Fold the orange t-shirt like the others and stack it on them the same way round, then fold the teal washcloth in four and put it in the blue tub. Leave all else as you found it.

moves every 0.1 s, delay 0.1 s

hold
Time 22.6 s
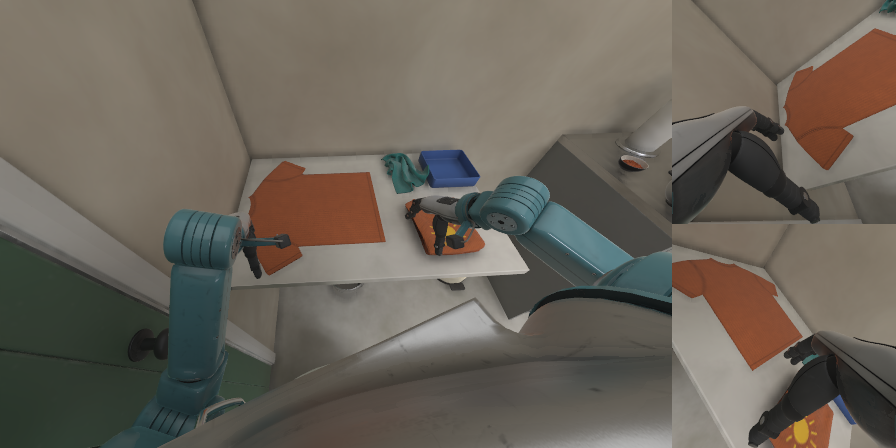C552 R552613330500600500463500593096t515488623i521606624m504606625e615582261 L452607313500600500537500407096t515512623i521394624m504394625e443607240 E478552

Le495500501
Le489499503
hold
hold
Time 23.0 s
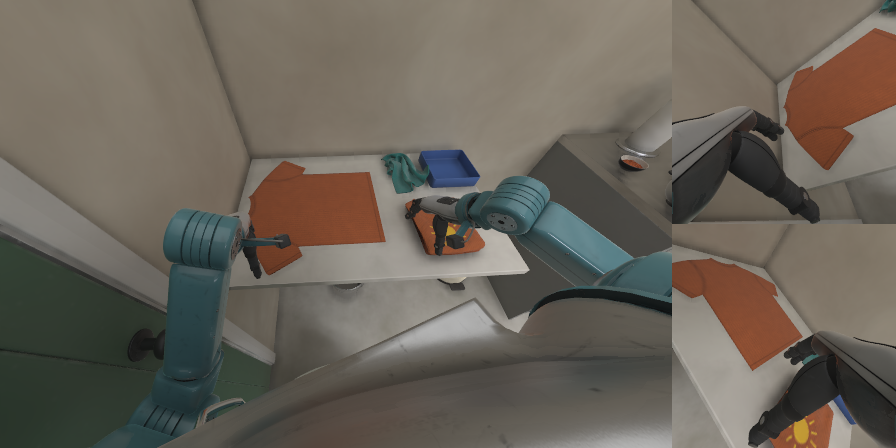C552 R552613330500600500463500593096t515488623i521606624m504606625e615582261 L452607313500600500537500407096t515512623i521394624m504394625e441607241 E478552

hold
B500499498
B499494489
B497485473
B495476457
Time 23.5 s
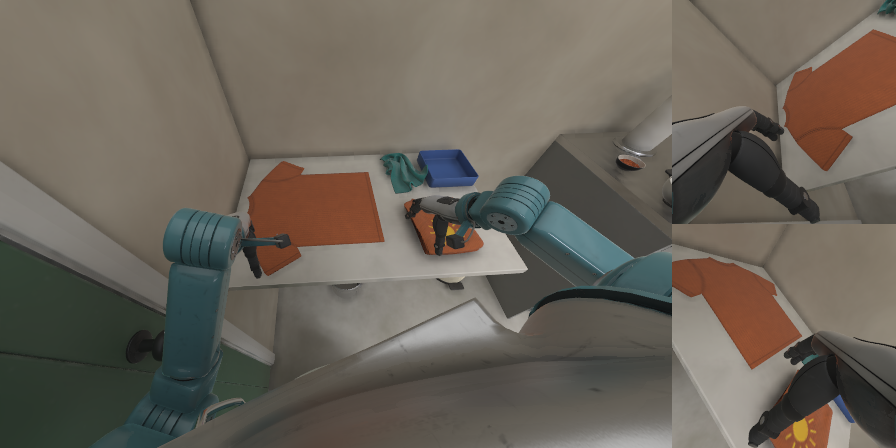C552 R552612330500600500463500593096t515488623i521606624m504606625e616582261 L453607313500600500537500407096t515512623i521394624m504394625e441607241 E478552

B493469444
B492465437
B492465436
B493469442
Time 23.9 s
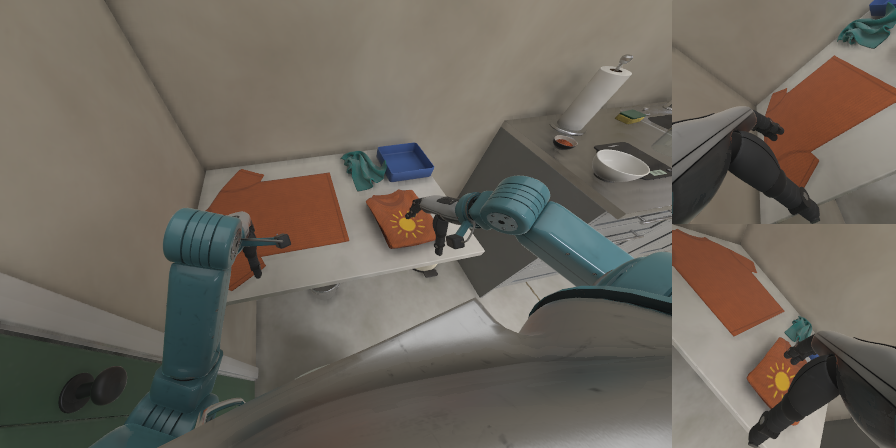C552 R552613330500600500463500593096t515488623i521606624m504606625e615582261 L452607313500600500537500407096t515512623i521394624m504394625e440607241 E478552

B494474452
B496482467
B498492484
hold
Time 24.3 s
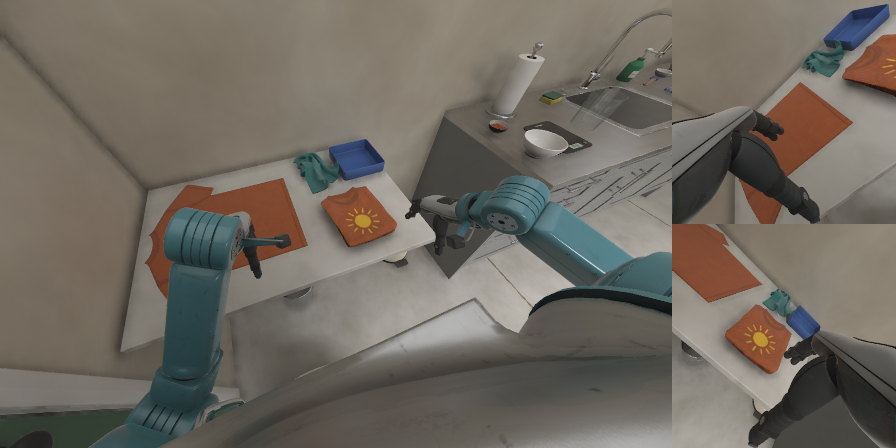C552 R552613330500600500463500593096t515488623i521606624m504606625e614582261 L452607313500600500537500407096t515512623i521394624m504394625e439607241 E478552

hold
hold
hold
hold
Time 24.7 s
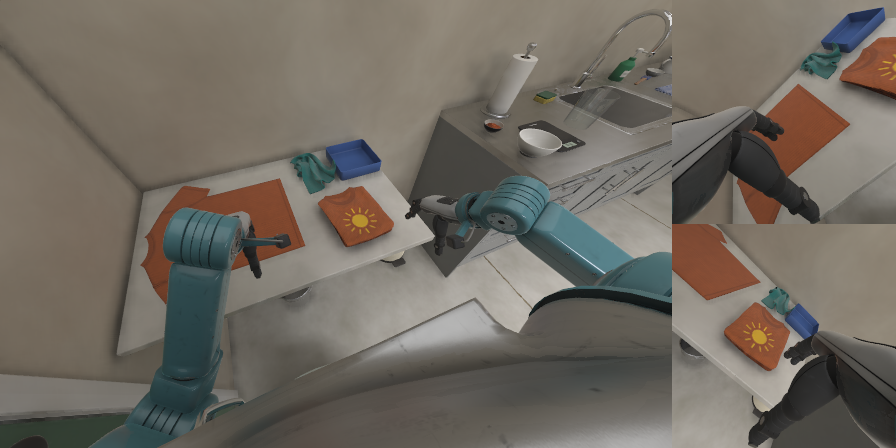C552 R552613330500600500463500593096t515488623i521606624m504606625e615582261 L452607313500600500537500407096t515512623i521394624m504394625e440607241 E478552

hold
hold
hold
E501500
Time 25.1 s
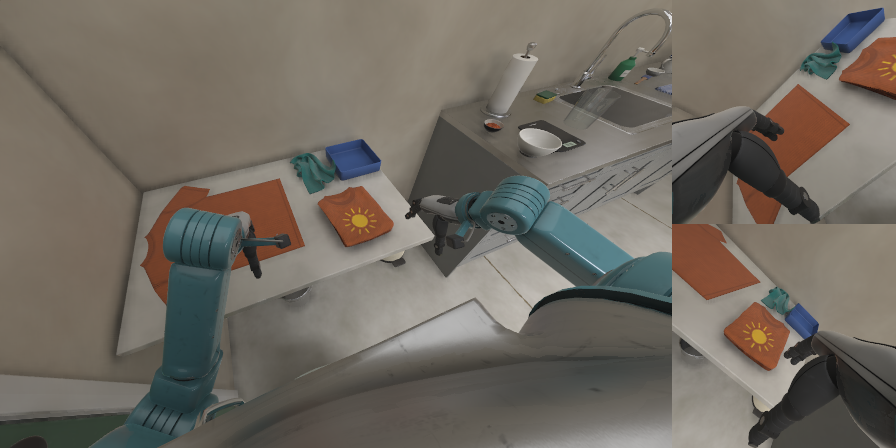C552 R552613330500600500463500593096t515488623i521606624m504606625e615582261 L452607313500600500537500407096t515512623i521394624m504394625e440607241 E478552

E514502
E541506
E571510
E590513
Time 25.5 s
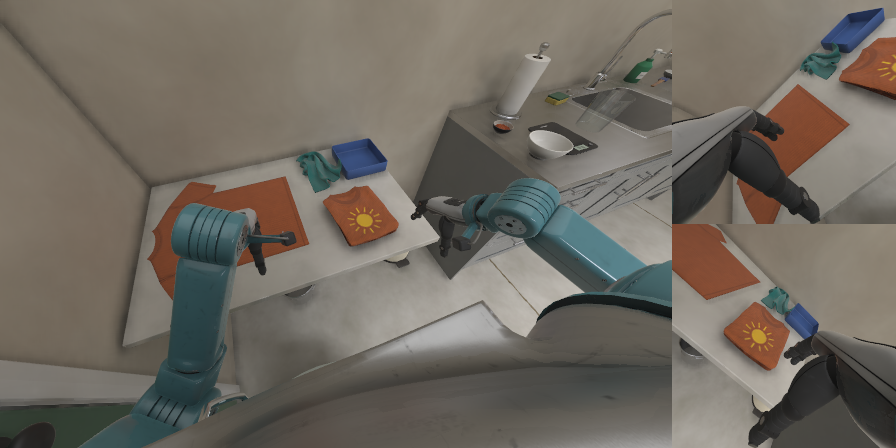C553 R558612326500600500468500595096t515488623i521606624m504606625e617581254 L457606316500600500532500405096t515512623i521394624m504394625e441607245 E481553

E587512
E563509
hold
hold
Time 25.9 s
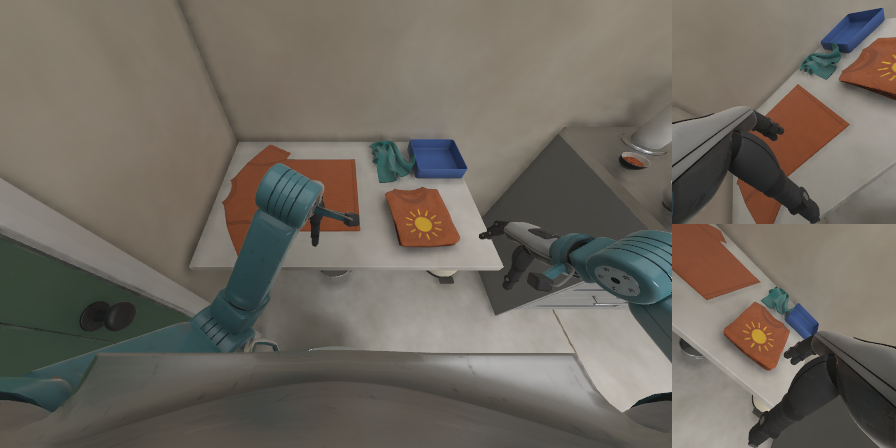C556 R587612300500600500503500600096t515488623i521606624m504606625e617580212 L489605325500600500497500400096t515512623i521394624m504394625e449606264 E502556

hold
hold
hold
hold
R491500508t500501500i500499500m500499500 L493504502t500499500i500501500m500501500e489501503
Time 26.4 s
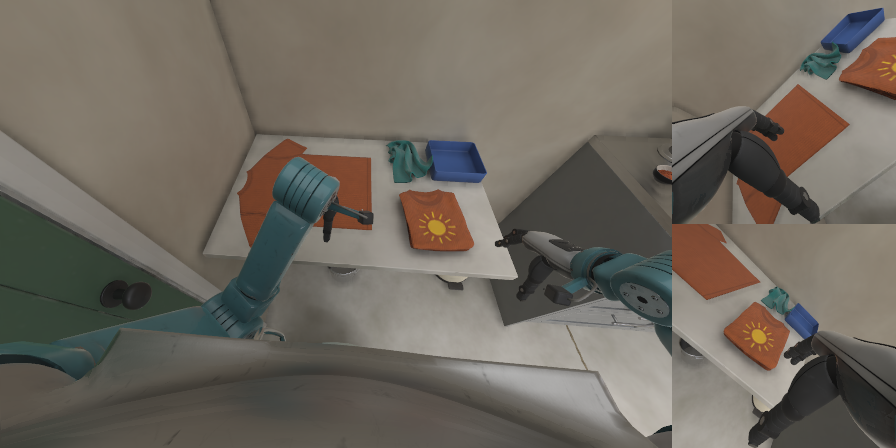C556 R591611296500600500508500600096t515488623i521606624m504606625e616580206 L494605326500600500492500400096t515512623i521394624m504394625e451606267 E505556

R482501517t500506501i500494501m500493500 L487508504t500494501i500506501m500507500e478501504
R476501523t500511501i500489501m500488500 L481511506t500489501i500511501m500512500e475502501
R473502526t500515501i500486501m500488500 L479512507t500485501i500514501m500512500e472502500
R470504528t500513500i500488500m500488500 L476514506t500487500i500512500m500512500e464500503
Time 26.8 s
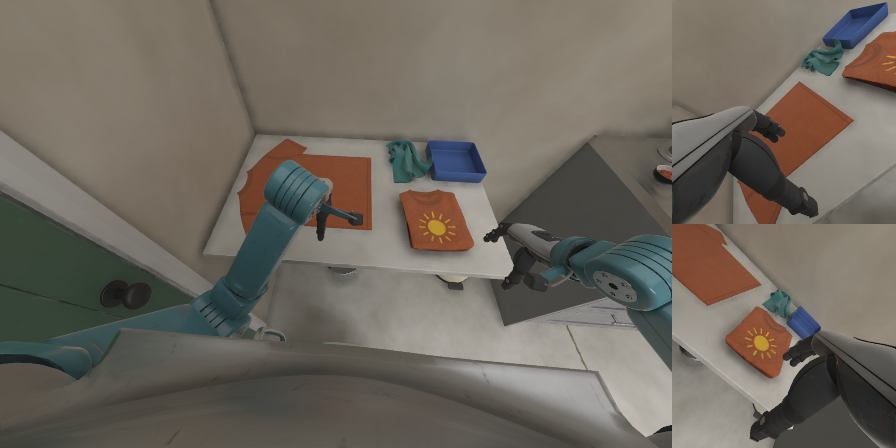C556 R583612303500600500508500600085t515496624i521596626m504597625e617584221 L488609327500600500492500400085t515503624i521404626m504403625e441607268 E505556

R467506531t500503500i500499500m500499500 L474515507t500497500i500501500m500501500e459497503
R464507533t500513500i500492500m500494500 L471517509t500487500i500508500m500506500e463498497
R463508534t500503500i500496500 L470518509t500497500i500504500e469499491
R462511535i500497500 L469518509i500503500
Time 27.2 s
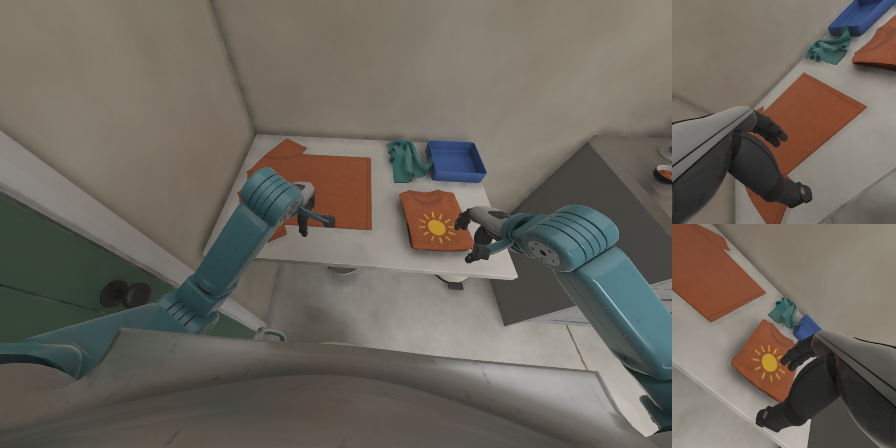C556 R571614315500600500508500600069t515506625i521589626m504591625e610592235 L478615330500600500492500400069t515494625i521411626m504409625e428606268 E505556

R461512536t500506500i500497500m500497500 L468518509t500495500i500503500m500503500
R460513536t500499500i500500499m500499500 L468519509t500501500i500500499m500501500
R461514535 L468519510
R463515533i500502500 L468519509i500498500
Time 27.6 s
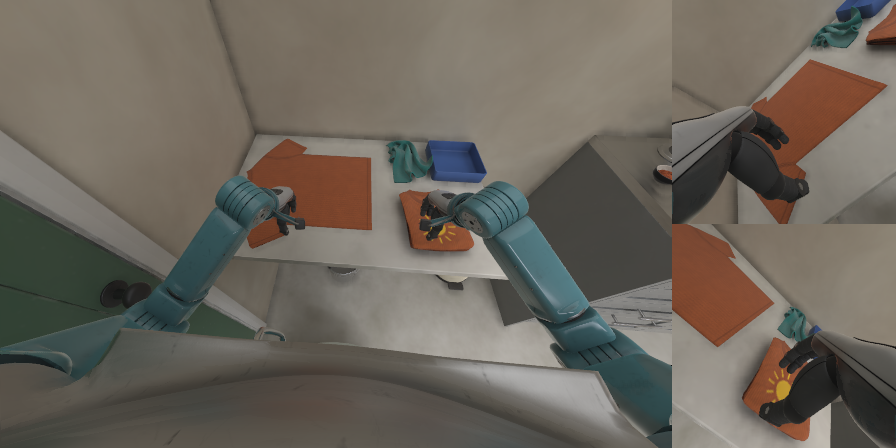C556 R552620332500600499508500600058t515511625i521584625m504586625e590599256 L463623335500600500492500400059t515489625i521416625m504414625e415605261 E505556

R465517531 L469518509
R467519529 L471517508
R469521527 L473516508
R473521524 L476514507
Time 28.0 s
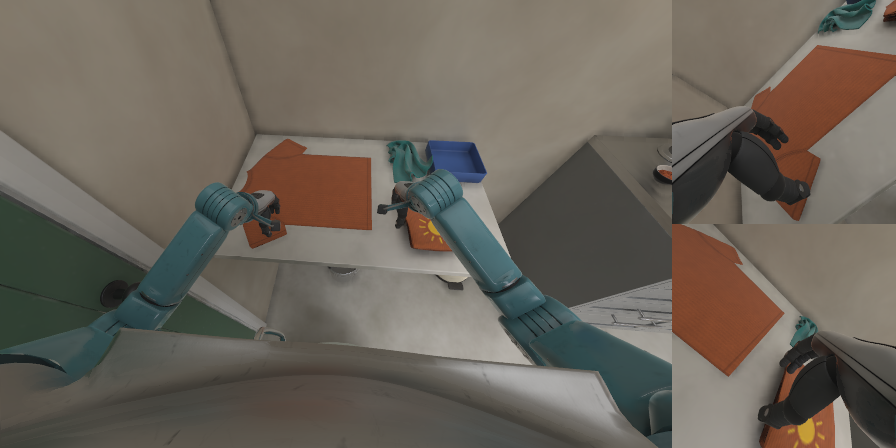C556 R537627345501600500508500600062t515509624i521586625m504586625e576600266 L450631338500600500492500400062t515491625i521414625m504414625e407603257 E505556

R476521521 L478513507
R480519518 L481511506
R483517515 L484509504
R491510509 L490506502
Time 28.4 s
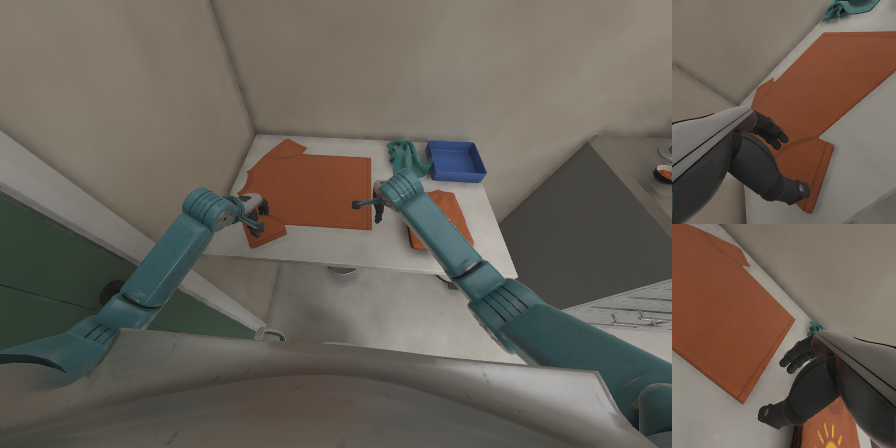C556 R528635353500600500508500600062t515509624i521586625m504586625e569599270 L442636341500600500492500400062t515491625i521414625m504414625e403602256 E505556

hold
R500500499
hold
hold
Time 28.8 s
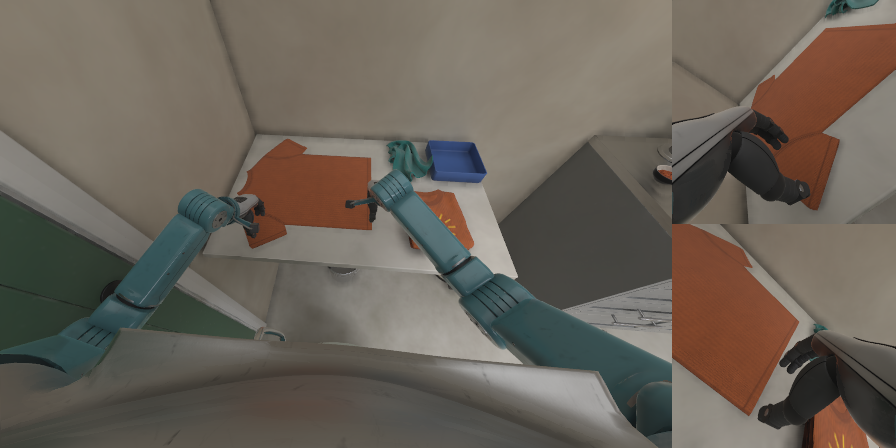C556 R525637355500600500508500600062t515509624i521586625m504586625e566599271 L440637342500600500492500400062t515491625i521414625m504414625e402601255 E505556

R498500501 L498500500 B500499500
R496500501 L496500501 B500496500
R493500500 L493500501 B500493500
R491500500 L491500501 B500490501
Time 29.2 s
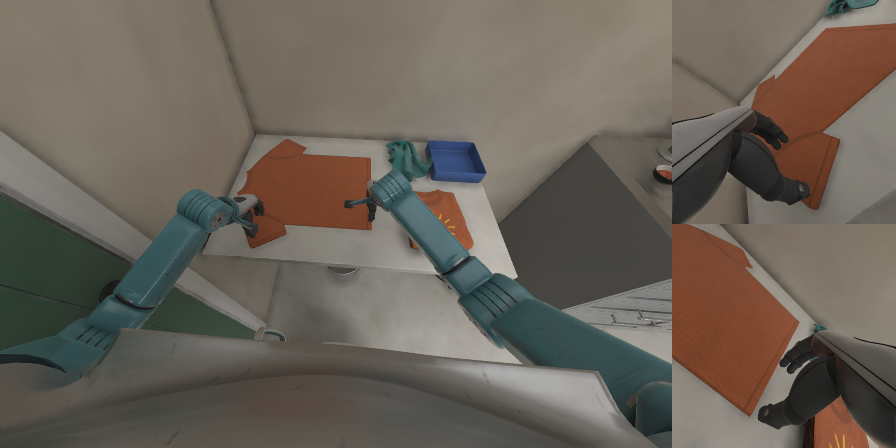C556 R525637355500600500508500600062t515509624i521586625m504586625e565598272 L439637342500600500492500400062t515491625i521414625m504414625e402601255 E505556

R488500501 L488500500 B501488501
R486500501 L486500500 B501487500
R486500501 L486500501 B500486500
R486500501 L486499501 B500486501
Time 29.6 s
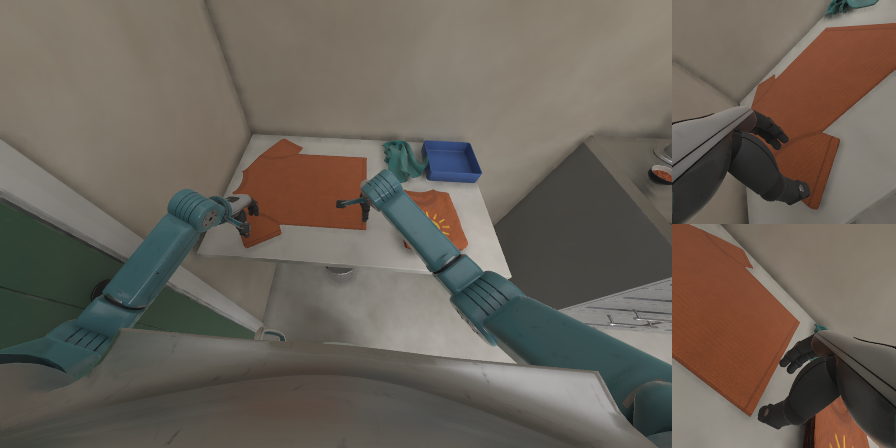C556 R519637355500600500508500600062t515509624i521586625m504586625e561598273 L433637342500600500492500400062t515491625i521414625m504414625e399599253 E505556

R487500500 L487499501 B500486501
R487500501 L487500501 B501487500
R489500501 L489501501 B501489500
R492500500 L491501501 B500492500
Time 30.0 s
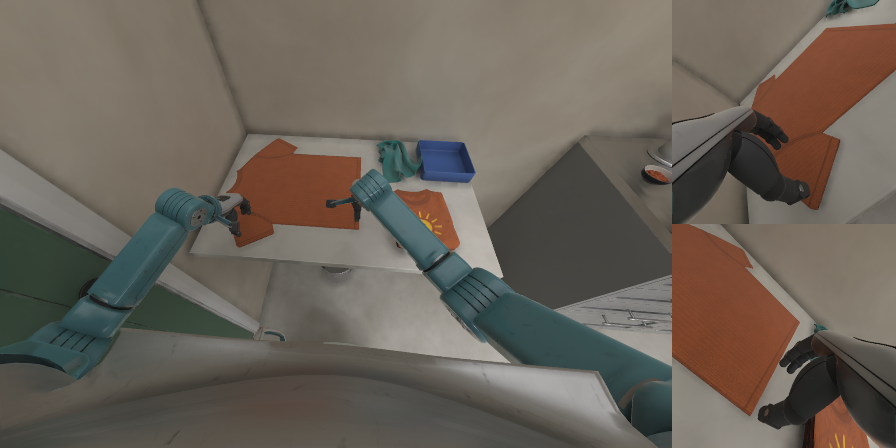C556 R514637356500600500508500600062t515509624i521586625m504586625e557597274 L428637343500600500492500400062t515491625i521414625m504414625e395598253 E505556

R494500500 L493500501 B500495500
hold
R499500501
L500500500
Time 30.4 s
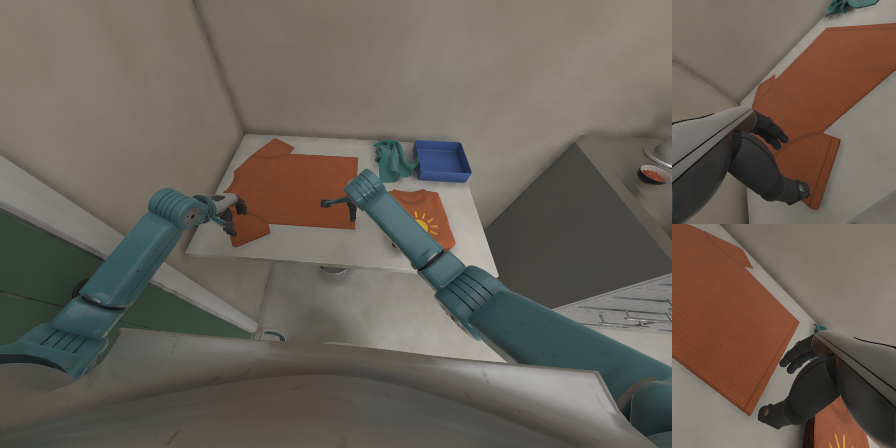C556 R511637356500600500508500600062t515509624i521586625m504586625e555597275 L425637343500600500492500400062t515491625i521414625m504414625e394597253 E505556

hold
hold
hold
R499505502t500501500i500499500m500499500 L497505500t500499500i500501500m500501500
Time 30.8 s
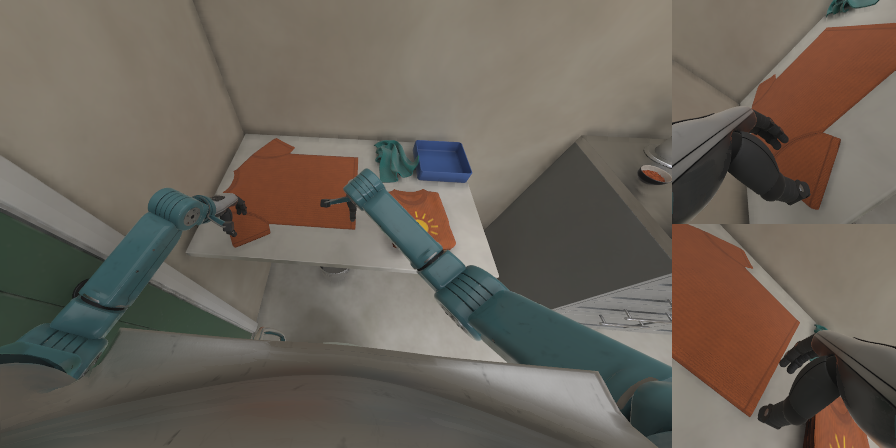C556 R511637356500600500508500600062t515509624i521586625m504586625e555597275 L426637343500600500492500400062t515491625i521414625m504414625e394597252 E505556

R498510503t500507500i500493500m500493500e501497504 L494510500t500494500i500507500m500507500
R497514504t500512500i500488500m500488500e502495506 L492514500t500488500i500512500m500512500
R498516505t500507500i500492500m500492500e500496505 L492516500t500489500i500511500m500511500
R497518504t500507499i500496499m500498499e496498503 L493518499t500493499i500504499m500502499
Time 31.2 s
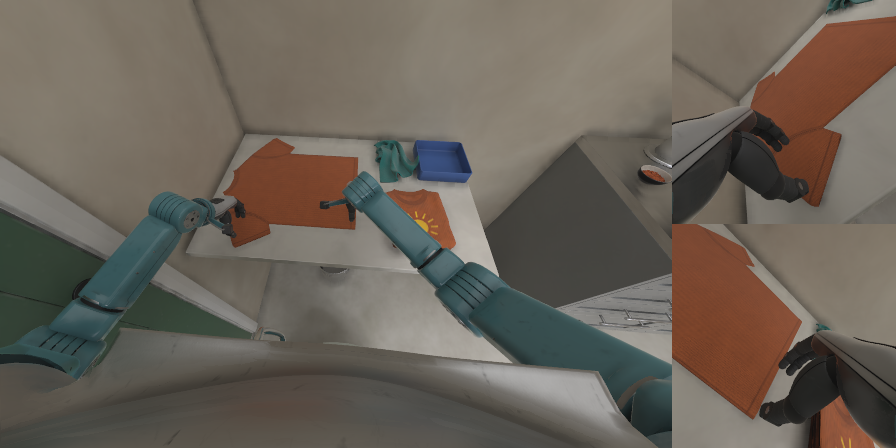C556 R511641357500600500508500600050t515514625i521579626m504579625e555596276 L423641343500600500492500400050t515486625i521421626m504421625e394597251 E505556

R497519503t500499500i500498500m500498500e497497503 L495520499t500501500i500502500m500502500
R498519502t500503500i500497500m500497500e500496504 L497520500t500501500i500501500
R500518501t501509498i500493499m500496499e499497503 L498518500t501489498i500508499m500505499
R500515500t500501500i500499500m500498500e499499502 L499515500t500498500i500501500m500502500
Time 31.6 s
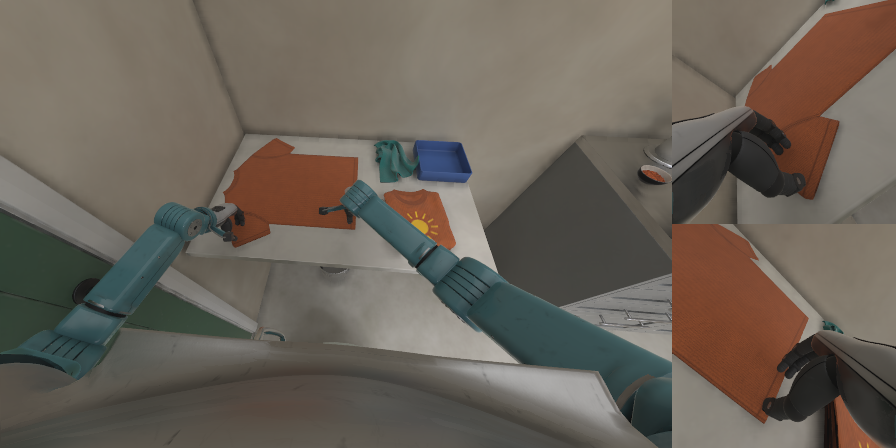C556 R510650359500600500508500600039t515520624i521573625m504574625e554594278 L421650343500600500492500400039t515481624i521427625m504427625e395598250 E505556

R499512500t500505500i500497500m500498500e499499502 L500512500t500495500i500503500m500502500
R500507500t499497501i500502501m500500501e500499501 L500508500t499504501i500497501m500499501
hold
hold
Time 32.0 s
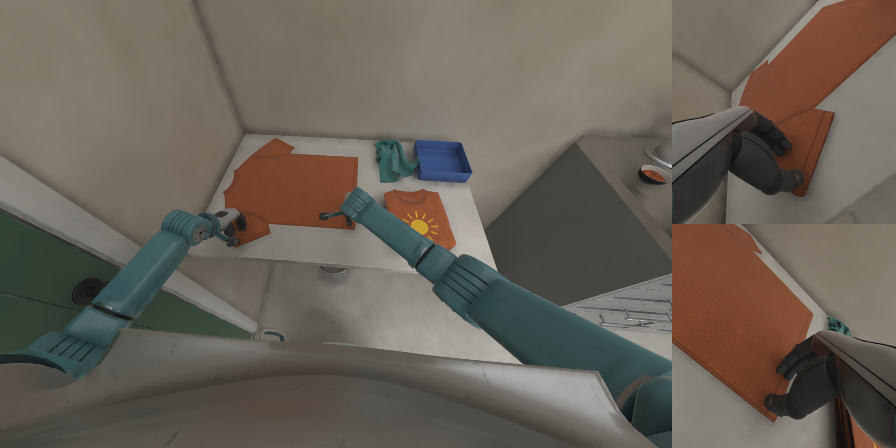C556 R510654359500600500508500600033t515523624i521571625m504572625e554593278 L421654342500600500492500400033t515477624i521429625m504428625e396599250 E505556

hold
R500501500 L500501500
R500503500e501498503 L500503500
R500504500e502497504 L500504500
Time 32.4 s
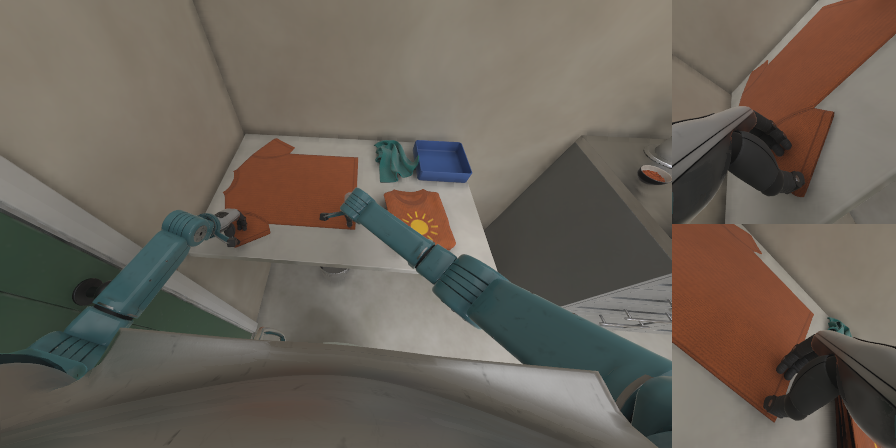C556 R510655359500600500508500600036t515522624i521572626m504573626e554593279 L421655343500600500492500400036t515478624i521428626m504428626e396599250 E505556

R501503500500501500500e502497504 L500503500
R500502500
hold
hold
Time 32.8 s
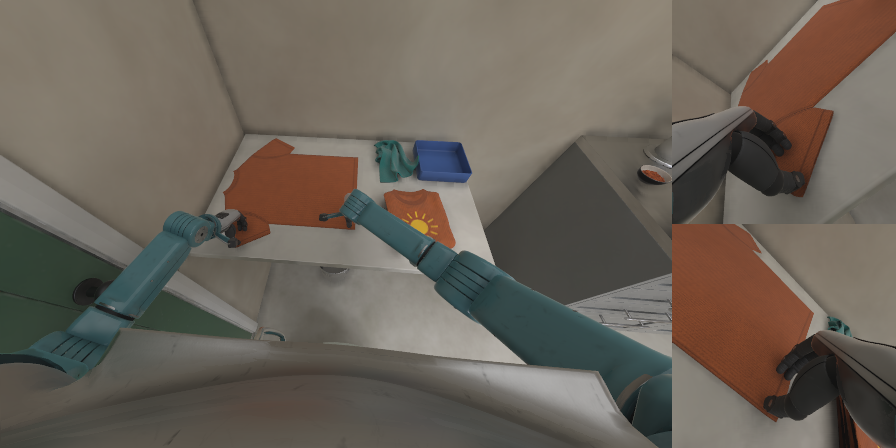C556 R509655359500600500509500600035t515521624i521572626m504572625e554592280 L421655343500600500492500400036t515479624i521428626m504428625e397599250 E505556

Rt500502500i500498500m500498500 Lt500499500i500501500
Rt501505499i500497499 Lt500495499i500504499m500502499
Rt501510498i500494498m500497499 Lt501491498i500506499m500503499
Rt501511498i500492499m500497499 Lt501490498i500506499m500503499
Rt501510498i500493499m500497499 Lt501490498i500506499m500503499
Rt501514496i500491498m500495499 Lt501486497i500510498m500506499
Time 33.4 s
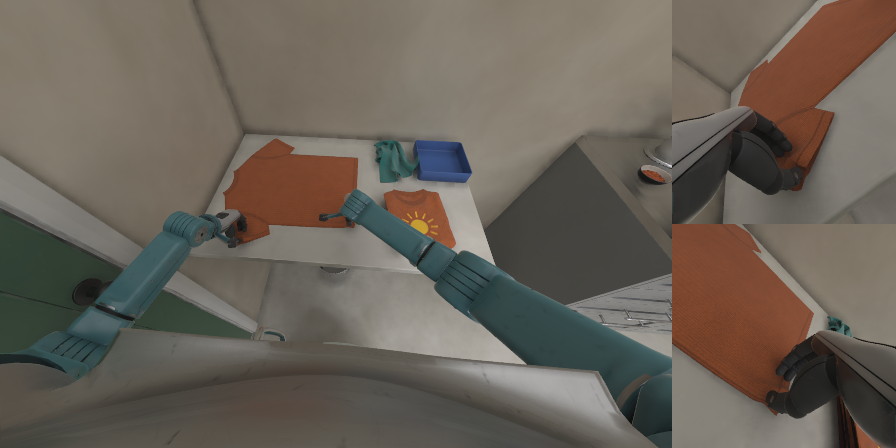C556 R510655359500600500509500600023t516530623i521566624m504569624e554592280 L421655343500600500492500400025t516471623i521433625m504430624e397599250 E505556

Rt501514496i500490497m500493499 Lt501484496i499512497m500507499
Rt501511497 Lt501485495i499512497m500507499
Rt500509497i499492498m500495499 Lt501490496i500508497m500506499
Rm500496499 Lt500494498i500507498
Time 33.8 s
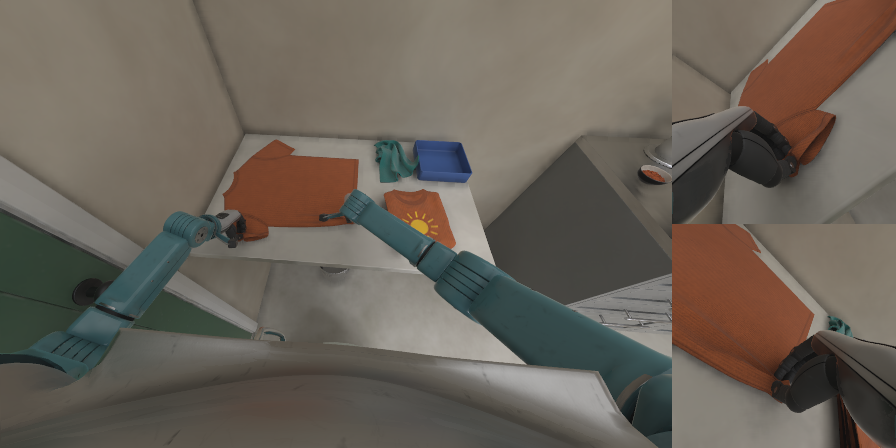C556 R510655359500600500509500600003t517542620i521559623m504562623e554592279 L421656342500600500492500400002t517457620i520442623m504438623e397599250 E505556

Rt501510496i499490497m500496499 Lt500493498m500503500
Rt501511496i500489497m500496500 Lm500502500
Rt501514495i500487496m500495500 Lt500490497i500510497m500504500
Rt502516494i500486495m500495499
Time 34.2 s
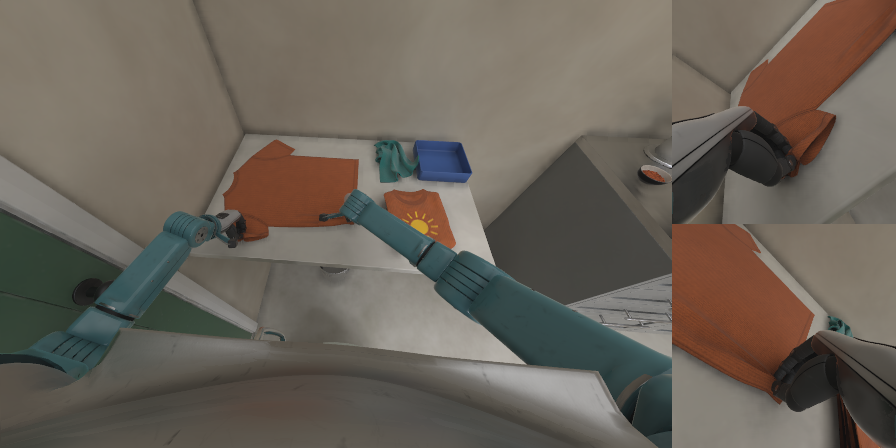C556 R510655359500600500509500600001t517542621i521558624m504559623e554592279 L421655343500600500492500400000t517456620i521442624m504442623e397599250 E505556

Rt502518492i499484494m500494498 Lt501487494i499514495m500504499
Rt502519491i499483493m500493497 Lt501484492i499516494m500505498
Rt501520491 L500501500500501500500t501483492i499517494
Rt501521490i498482492 Lt502481491i499517493m500505498
Rm501493498 Li498518492
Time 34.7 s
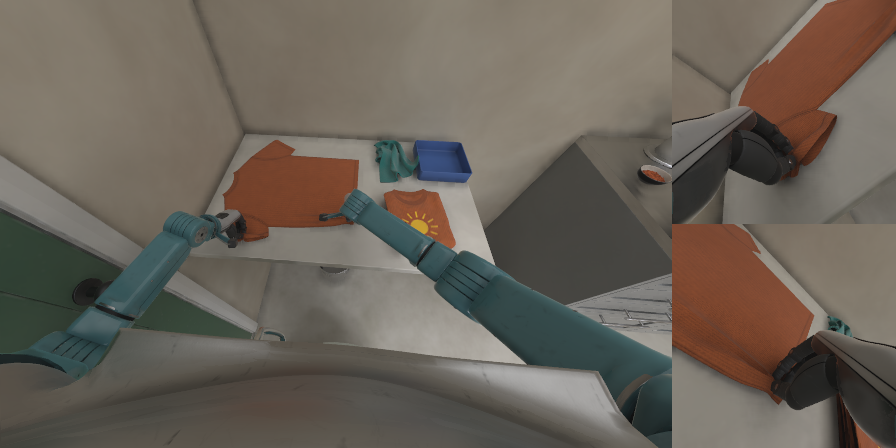C556 R510655359500600500509500600000t517543622i523557624m504556623e554592280 L421655343500600500491500400000t517456621i522444625m504446622e396599250 E505556

Rt502522490 Lt502480490m500505498
Ri498481492 Lt501479490
hold
Rt502523489m500492496 Li494517493
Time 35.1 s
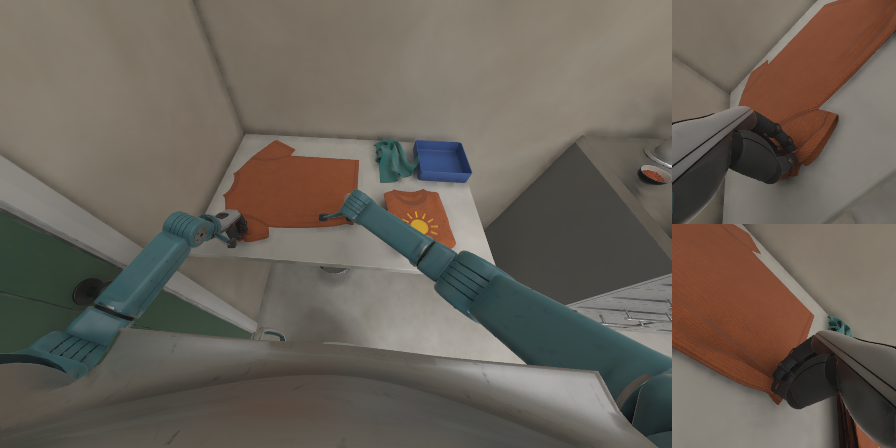C556 R509655359500600500509500600000t517543622i523557625m505556624e554592280 L421655343500600500491500400000t518455621i526445624m504448622e396599250 E505556

Lm501505499
Li495518492
Ri495484493 Lt502479489i497519491m501505498
hold
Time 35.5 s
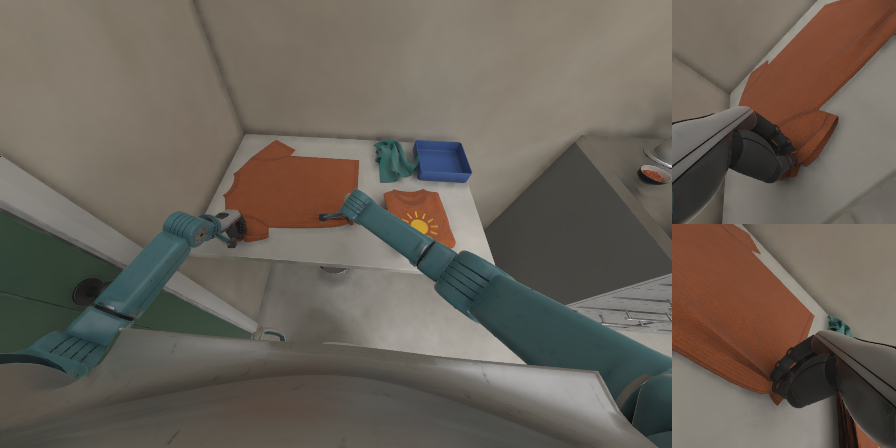C556 R509655359500600500509500600000t515544622i525554624m504556624e554592280 L421655343500600500491500400000t518455621i524445625m504448623e396599250 E505556

Rm500492496
Rt503523489m500491496 Li502520491m500505498
Ri494485493
hold
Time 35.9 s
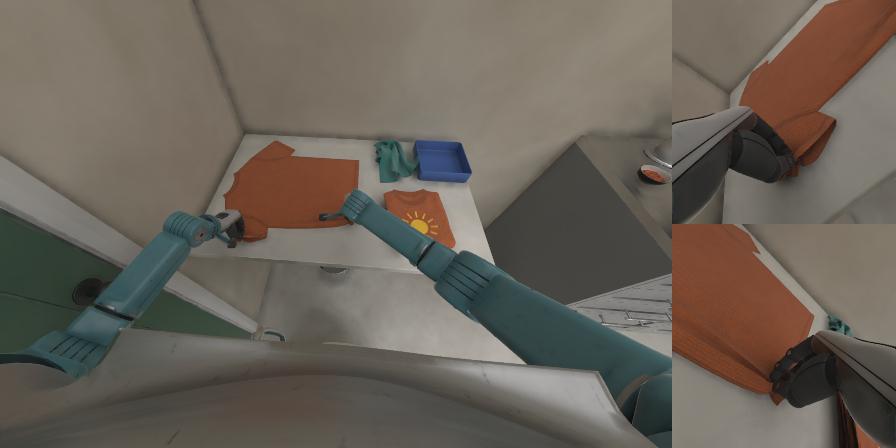C556 R509655359500600500509500600000t515544622i525552624m503555624e554592280 L421655343500600500491500400000t518455621i519443625m504448623e396599250 E505556

R501502500i496483492
Rt507523489i501481491 Lt499478489
Rm502490496
Li495520491
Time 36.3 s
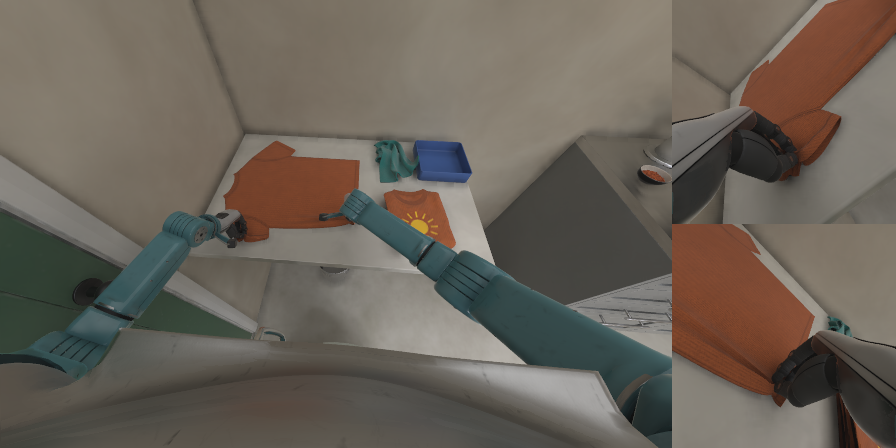C556 R509655359500600500509500600000t513545622i521553624m503556625e554592280 L421655343500600500491500400000t520454621i524444625m504451622e396599250 E505556

hold
Ri501482492
hold
Rt507524488m501489495 Lt499478489m501504498
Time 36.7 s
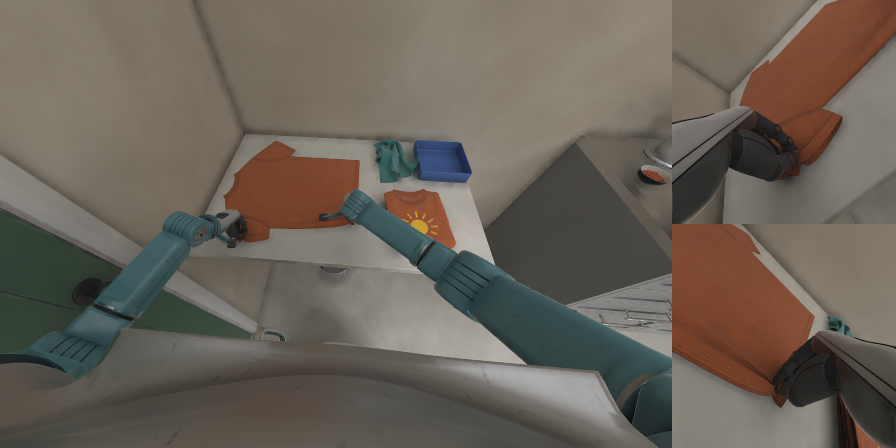C556 R509655359500600500509500600000t512545622i521552624m504556625e554592280 L421655343500600500491500400000t520454622i526445625m504451622e396599250 E505556

hold
hold
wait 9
R501499497 L500498497
R501495493 L500494493
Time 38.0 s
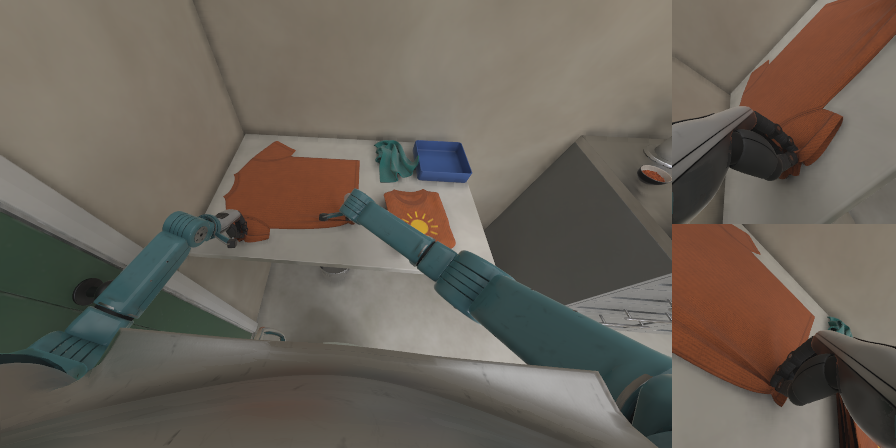C556 R509655359500600500509500600000t512547621i522546622m503556625e555592280 L421655343500600500491500400000t520454622i526445625m505450622e396599250 E505556

R501493489 L500492490
R501493487 L501493488
R501496485 L501496486
R501498484 L501497484
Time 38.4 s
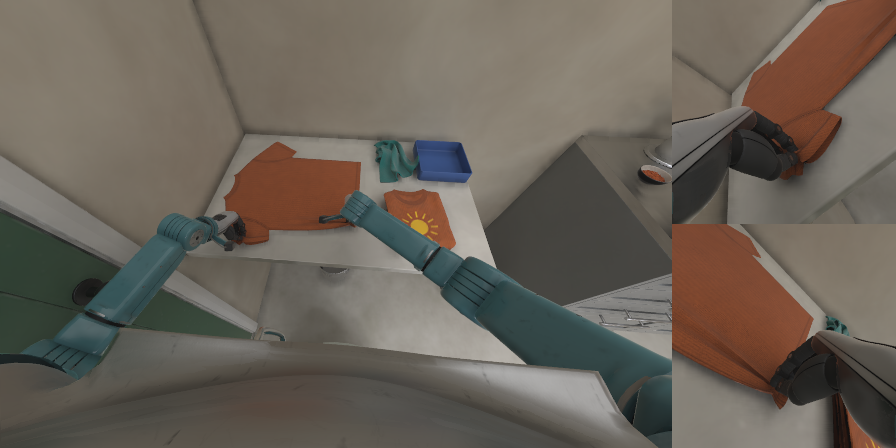C556 R510653355500600500509500600000t512548621i522546622m503556626e558595277 L421653339500600500491500400000t520454622i526445625m505450622e394598246 E505556

R501499482 L501499482
R501499481 L501499480
R501500480 L501499479
R501500479 L501500479
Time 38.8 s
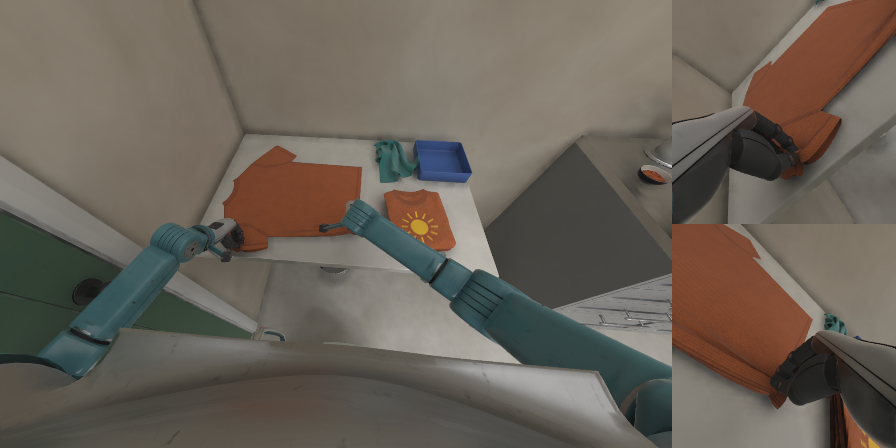C556 R510652347500600500509500600000t512548621i522546622m503556626e562598273 L422652331500600500491500400000t520454622i526445625m505450622e392598239 E505556

R502499478 L501500478
R502500478e512505490 L502500478
R502500478 L502500478
R502500479 L502500479
